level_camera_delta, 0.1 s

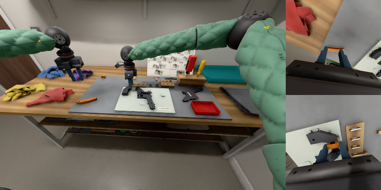R -82 370 569, 1 100 -1, 6 0 100, 35. L -384 281 499, 0 100 0, 98 0 19, 36. Base. Head 3 38. Camera 435, 0 63 78, 100 0 0

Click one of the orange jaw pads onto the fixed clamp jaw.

R500505500500500500489 L500500500 B500500500
